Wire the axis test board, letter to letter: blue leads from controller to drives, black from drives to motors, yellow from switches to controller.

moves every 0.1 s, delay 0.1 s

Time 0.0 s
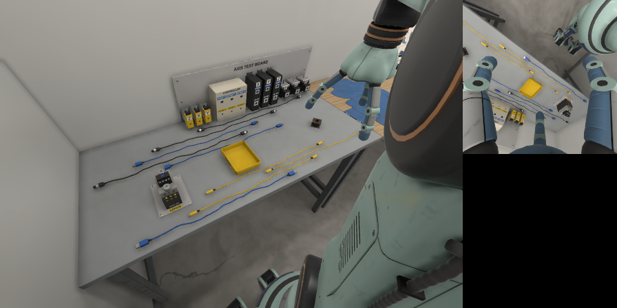C546 R568564350500600500419500441142t500418647i571541647m429541647e533505270 E464547

hold
R500497500
R500489500e500490500
R500481500e501480499
R499477502e501475499
R499478502500500500500e502476499
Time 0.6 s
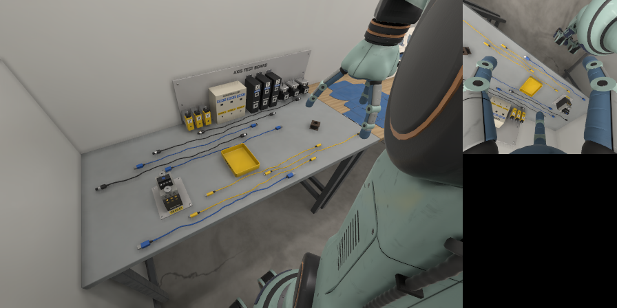C546 R567563350500600501419500441142t500418647i571541647m429541647e533505270 E464547

R500482500e502476499
R500490499e501481499
R500498500
hold
hold
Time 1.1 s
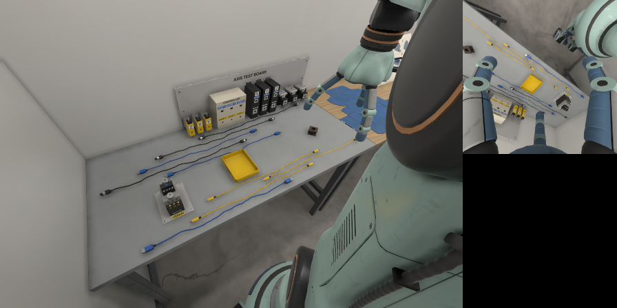C546 R567566350500600500419500441142t500418647i571541647m429541647e533505270 E464547

hold
hold
R499500501
hold
hold
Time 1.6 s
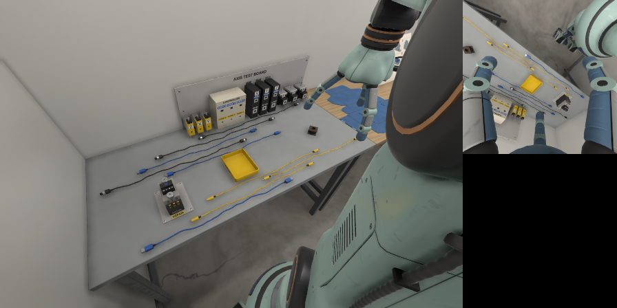C546 R567565350500600501419500441142t500418647i571541647m429541647e533505270 E464547

hold
hold
hold
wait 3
B502498498
B508492492
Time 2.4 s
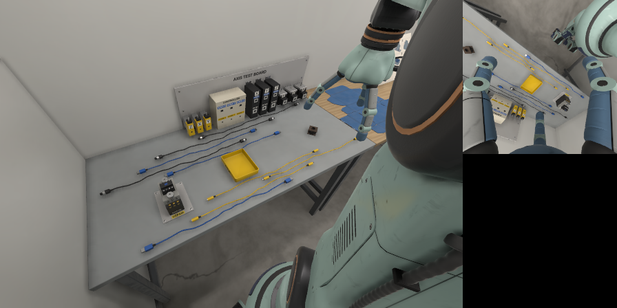C546 R567565350500600501419500441142t500418647i571541647m429541647e533505270 E464547

B516484484
B524477476
B529472472
B531470471
B528473473
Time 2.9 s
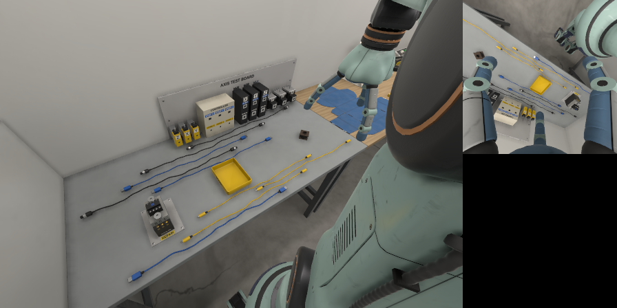C546 R567565350500600501419500441142t500418647i571541647m429541647e533505270 E464547

B522478478
B514486486
hold
hold
hold
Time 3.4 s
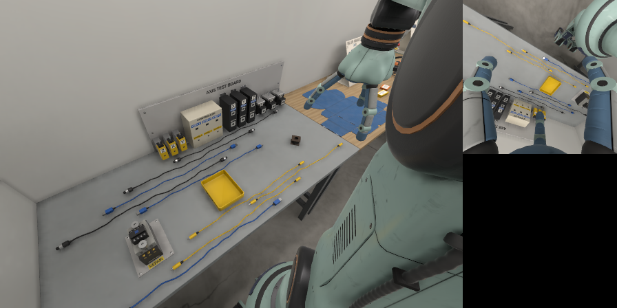C546 R567565350500600500419500441142t500418647i571541647m429541647e533505270 E464547

hold
hold
hold
hold
hold
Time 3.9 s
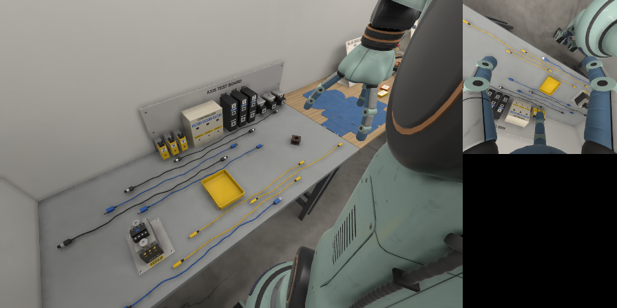C546 R567565350500600501419500441142t500418647i571541647m429541647e533505270 E464547

E510503
E536509
E567517
E590523
E593523
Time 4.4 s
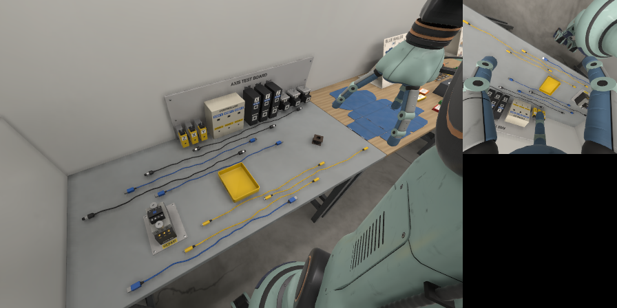C549 R592564333500600501408500461142t500418647i571541647m429541647e541504262 E477550

E573518
hold
hold
hold
hold
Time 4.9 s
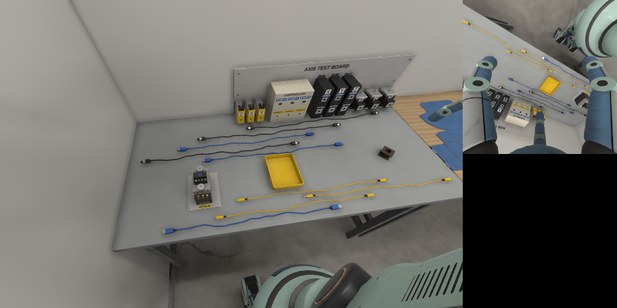C553 R614563307500600501401500485142t500418647i571541647m429541647e547503252 E492554

hold
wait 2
R492505505t500511500i491495500m509495500
R482511512500499501500t500512500i490494500m510494500
R471516519498495503500t500511500i491495500m509495500
R464520524496492505500t500507499i491495499m509495499
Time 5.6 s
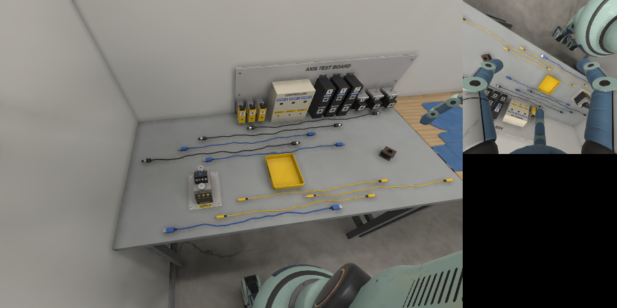C553 R607567312498600499402498482125t500430647i561535647m439535647e547503251 E492554

R459524528496495506500t500506500i491495500m509495500
R456527530495501506500t500505500i491495500m509495500
R454527530495510505500t500506500i490494500m510494500
R454527530494518504500t500507500i490494500m510494500
R458524527494524503500t500508500i490494500m510494500
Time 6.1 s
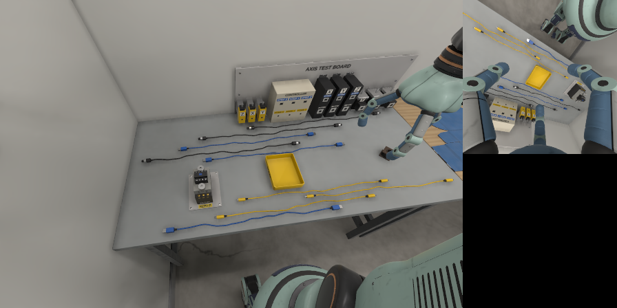C553 R583581328489599490401488492097t500439647i547527647m453527647e551503258 E492554

R464521524495527502500t500508500i490494500m510494500
R467519522495528501500t500508500i490494500m510494500
R469519520495528500500t500508500i489494500m511494500
R470518520494528500500t500508500i489494500m511494500
R470517520494528499500t500511500i489494500m511494500
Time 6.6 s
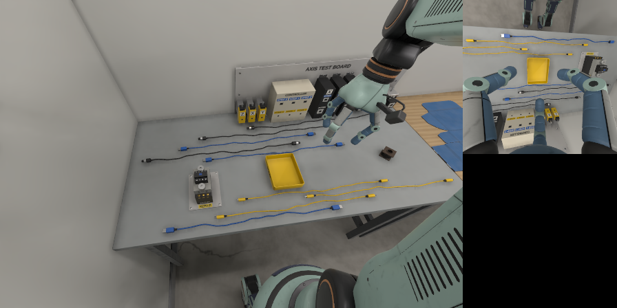C553 R564592340482597486410490543066t500452647i532519647m468519647e553505269 E492554

R471517520494528499500t500512500i489494500m511494500
R471517519494528499500t500512500i489494500m511494500
R472517519493527498500t500512500i495497500m505497500
R472517519493527498500t500513500i495497500m505497500
R472517518494527498500t500513500
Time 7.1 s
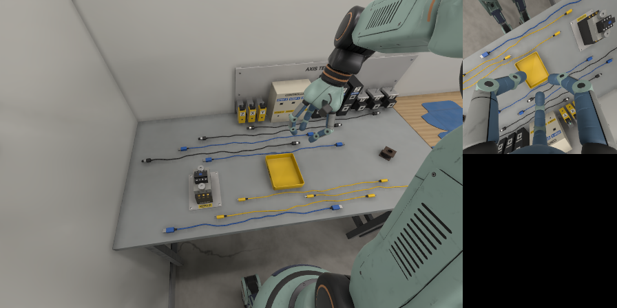C553 R548602350478596484444501583035t500470647i520512647m480512647e552509280 E492554

R472516518494527498500t500504498i492495497m508495497
R472516518493527498500t500515493i478487488m522487488
R473516518493527498500t500503500i501500500m499500500
R473516517494527498500t500501502m494504503
R473516517494527498500i511507505
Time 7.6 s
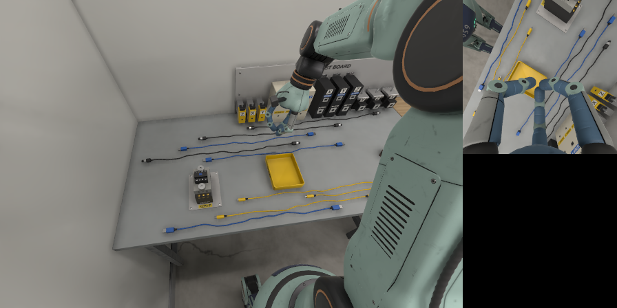C553 R533611360474595483492515599016t500481645i513507645m487507645e549515292 E492554

R473516517493527497500m495503502
R473516518493527497500
R474515518494527498500
R473515517494528498500
R474516517493528498500
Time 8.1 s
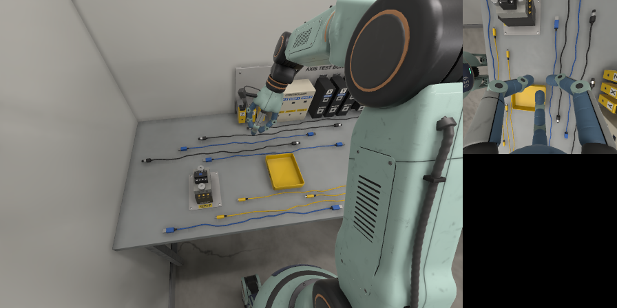C553 R518619370471594485542527586025t500480647i518510646m482510647e544522302 E492554

R474515517493527499500
R473516517493527499500
R473516517493527498500
R470518519493528499500
R466520522494527499500
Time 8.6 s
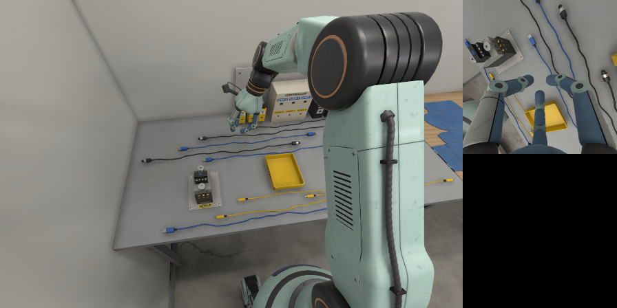C553 R502628380467593487579535549025t500480647i518510646m482510647e538531311 E492554

R461524525494524500500
R457528528495522501500
R457531528497516501500
R460533524500509501500
R467534518501503502500
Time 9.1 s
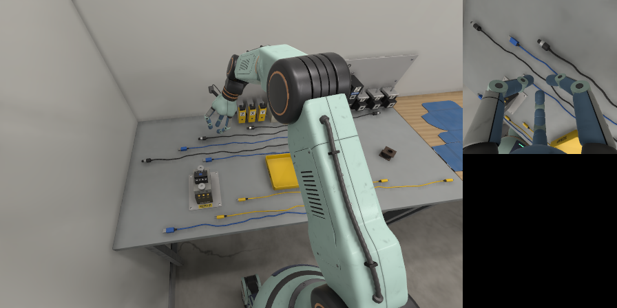C553 R480644394463592491591538517025t500480647i518510646m482510647e527551323 E492554

R477532512
R488526507
R494519502
R498510500
hold
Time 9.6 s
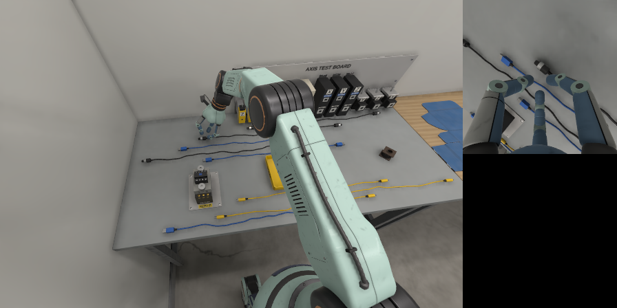C553 R473656397462592492590539517025t500480647i518510646m482510647e523562327 E492554

R500501500
hold
R500500500
hold
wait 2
R499505504500501500500
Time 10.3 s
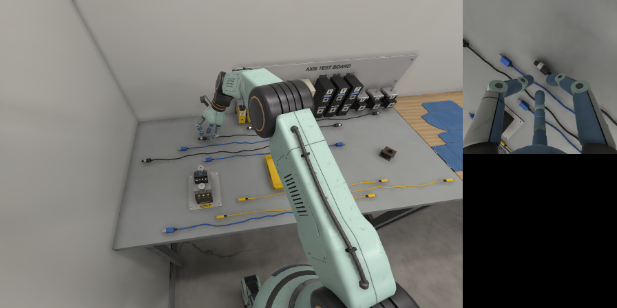C553 R473656397461592492590539517025t500480647i518510646m482510647e523562327 E492554

R497510508500502500500
R495513508500503500500
R494514505501503500500
R495512502
R497509500
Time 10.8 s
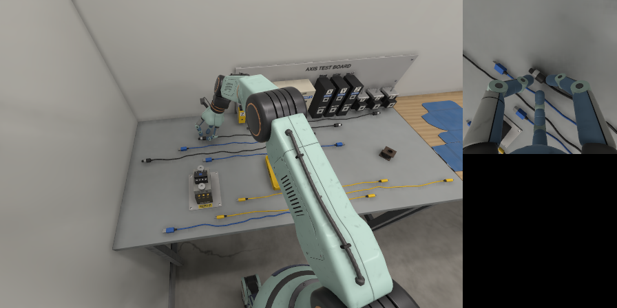C553 R471662400461592494591539514025t500480647i518510646m482510647e521569329 E492554

R498507500
R499505500
R500503500
hold
hold
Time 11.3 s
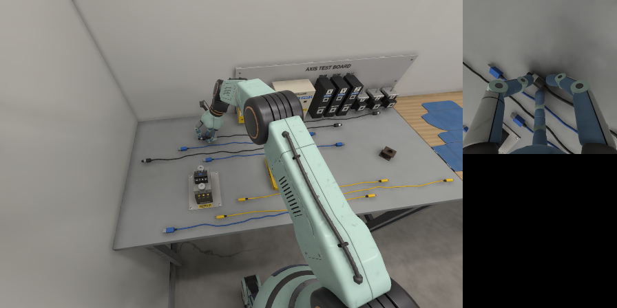C553 R470665401461592495591539514025t500480647i518510646m482510647e521570330 E492554

R498502500
R496503499
R495503499
R495502499
R495502499t500499501
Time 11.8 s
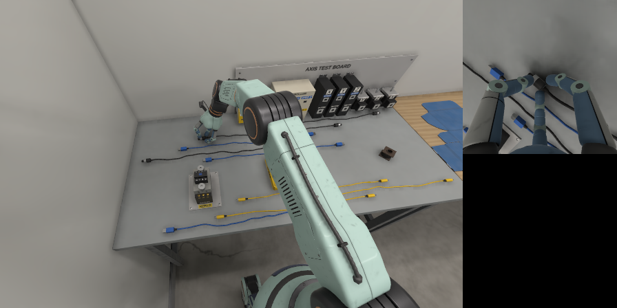C553 R469665400461592495591539514025t500480646i518510646m482510647e520571330 E492554

Ri496498500m505497500
R497502500t500499500
R496502500i496498500
R496502499i496497500m500500499
R497501499t500502500i498499499m504498498
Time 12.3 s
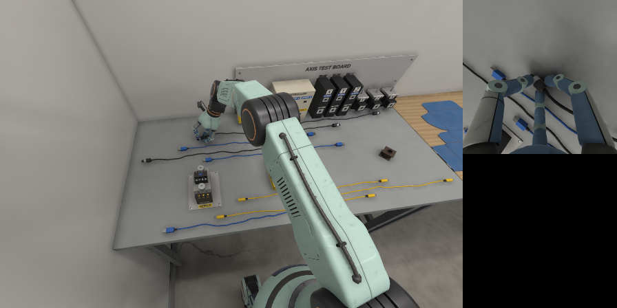C553 R467665400461592495591539514021t500479646i515509647m485508647e519571329 E492554

Rt500505498i494497496m508496496
R498501500t500508497i491495494m512493494
Rt500508497i490494494m512493494
hold
R500499500
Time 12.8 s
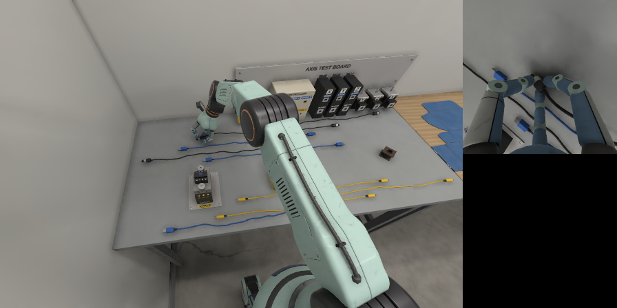C553 R466665400461592495591539514017t500481646i514507645m487507646e519572329 E492554

R500496500
R500494500
R500492499
R500487497
R501483494
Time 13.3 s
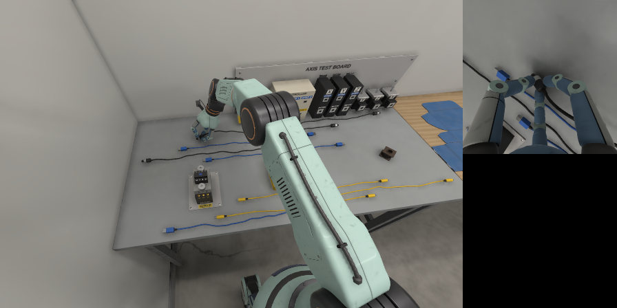C553 R466662400461592495591539514016t500482645i514507645m487507646e519568328 E492554

R502480486i490497496
R504479477
R504482476
R503487479499500499500
R502494488
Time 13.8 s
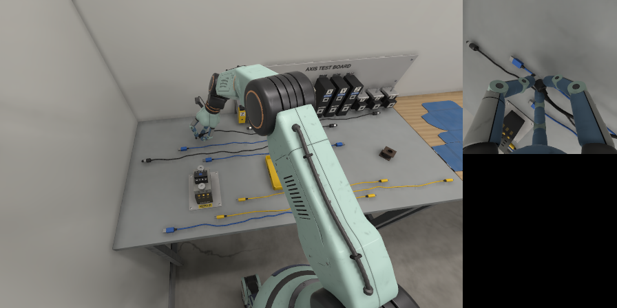C553 R468652390461592495591539514016t500482645i514507646m487507646e521552322 E492554

hold
hold
hold
hold
Ri489497495
hold
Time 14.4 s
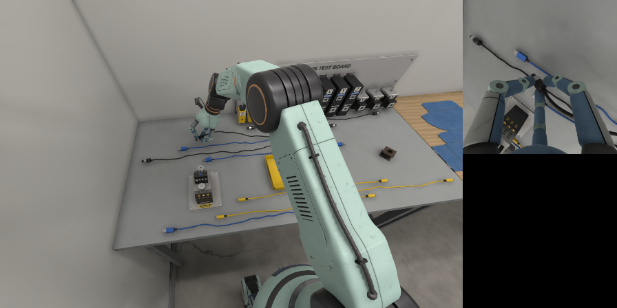C553 R468651388462592494591539514016t500482645i514507646m487507646e521551321 E492554

B500498500
B500494500
B500488500
B499483500
B499479500
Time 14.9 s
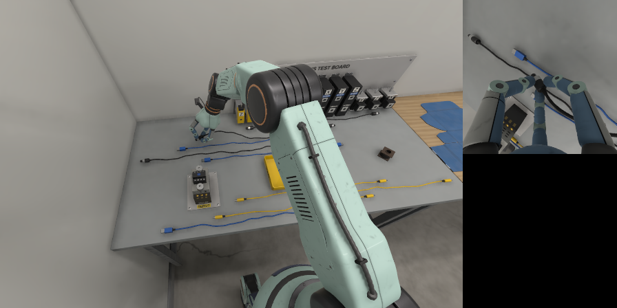C553 R468651388462592494591538514016t500483645i513508646m487507646e522551321 E492554

B500476500
B500472500
Rm512496494 B500469500
B499467500
B499464500
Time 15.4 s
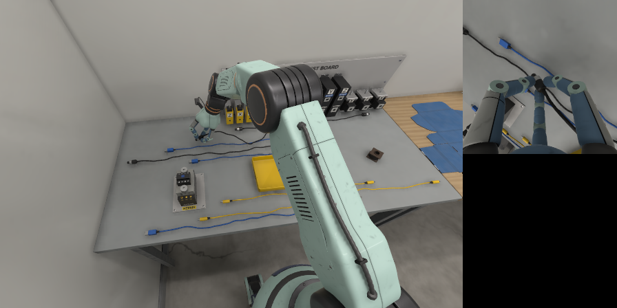C553 R468651388462592494591539514016t500483645i513508646m487507646e523551322 E492554

Ri489497495 B500464500
B500464500
B499464499
B499465499
B500467500
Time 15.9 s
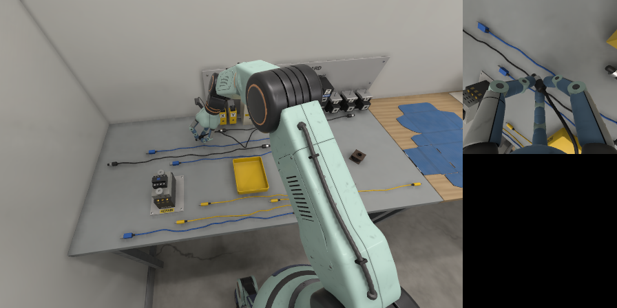C553 R468651388462592494591539514016t500483645i513508646m487507646e523551322 E492554

B500470500
B500473500
B499476500
B499480500
B500485500
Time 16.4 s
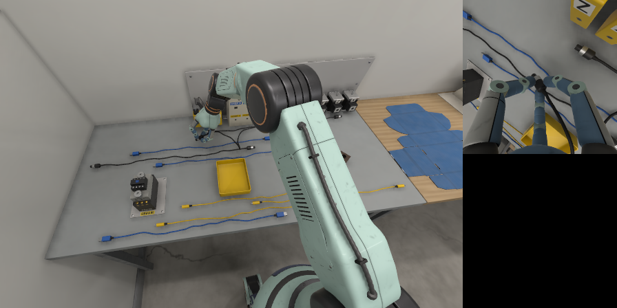C553 R468651388462592494591539514016t500483645i513508646m487507646e521552321 E492554

Ri488497495 B500489500
Rt500504498 B500494500
hold
R499500499
hold
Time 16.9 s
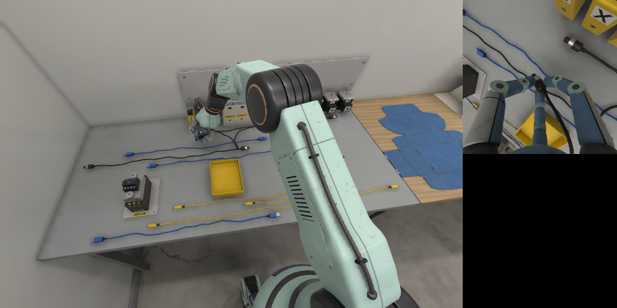C553 R468651388462592494591539514016t500483645i513508646m487507646e520551321 E492554

Rm512496494
hold
hold
Ri488497494
hold
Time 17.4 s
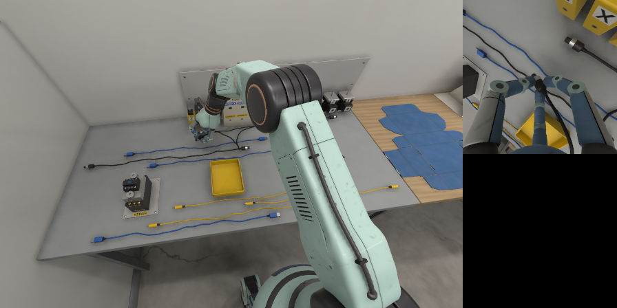C553 R468651388462592494591539514016t500483645i513508646m487507646e521551321 E492554

hold
hold
hold
hold
hold
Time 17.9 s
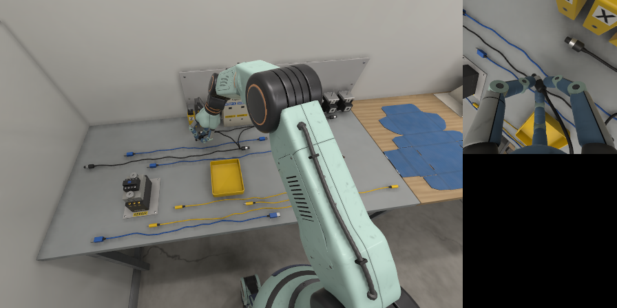C553 R468651388462592494591539514016t500483645i513508646m487507646e521551321 E492554

R511495502t500506498i486496493m516495492
R525490503500501500500t500512495i479492488m522491487
R539490505500505502500t500513494i478491486m524490485
R549493506500509503500i477491486
R555496506499516505500m524490484
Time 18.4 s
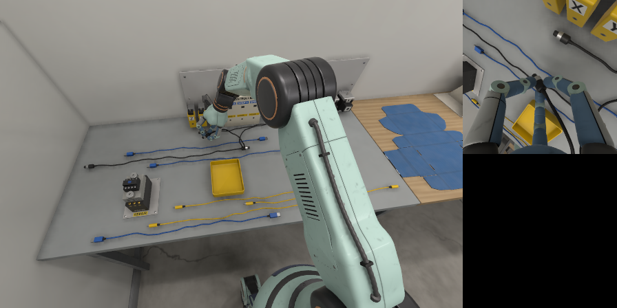C553 R481648390460592496591540509014t500485645i512508645m487507646e529545321 E492554

R557498506500522507500m525490484
R553500506501524508500
R548500505501525508500
R547501504502526508500
R546501504503526507500
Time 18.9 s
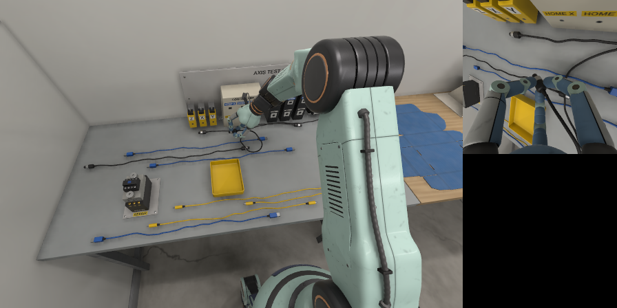C553 R509647394450585517580553473014t500485645i512508645m487507646e546536317 E492554

R546501504504527507500
R544500505505526507500
R545501504506526506500
R545501504506526506500
R544501504507526505500
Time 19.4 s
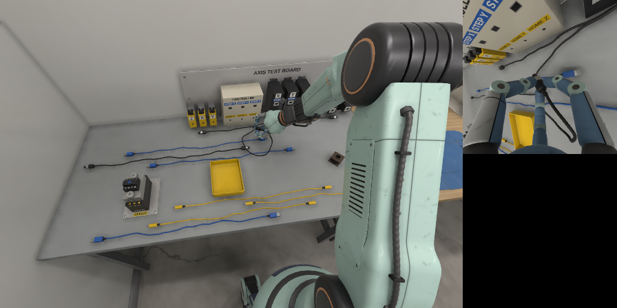C553 R534647397455575549551566445014t500485645i512508645m487507646e556532313 E492554

R543502505507526504500
R546503506508526504500
R549505507508525503500
R547512512507521501500
R539518519505516501500
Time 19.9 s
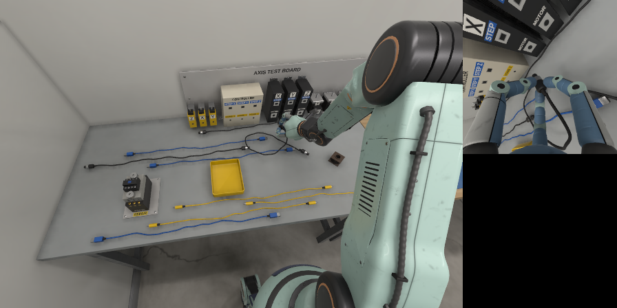C553 R560649401479564574517577439014t500485645i512508645m487507646e563534314 E492554

R521518528503509501500
R505514533502504500500
R497509529
R496505521t500510495i476491486m526491484
R498502511
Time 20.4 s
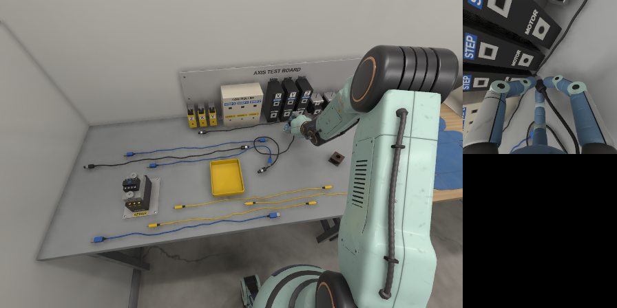C553 R568657415488561579510580440014t500485645i512508645m487507646e564545322 E492554

hold
hold
Ri476491485m525491484
hold
hold
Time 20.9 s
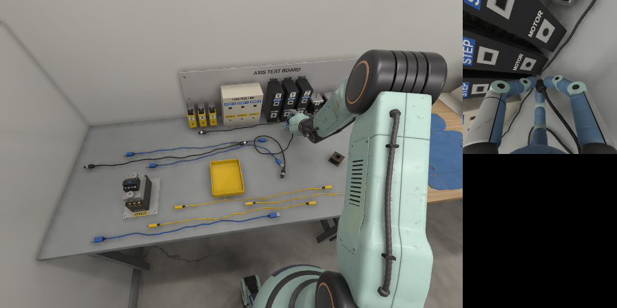C553 R568657416488560579510580440014t500485645i512508645m488508646e563545323 E492554

hold
Rm526491484
hold
Rt500509495
Ri476492485
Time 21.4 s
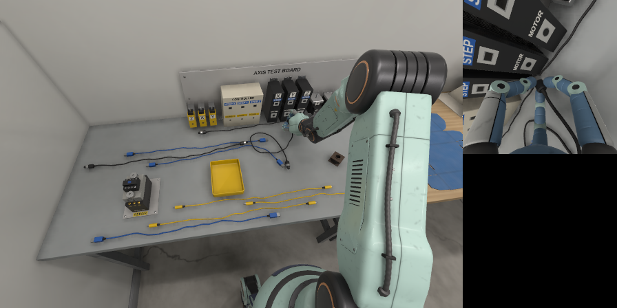C553 R568657417488560579510580440014t500485645i513508645m488508646e563545323 E492554

hold
R500500502501500500500t500509496m525491484
R502500506503499500500
R503501509505499501500
R503501510506499501500
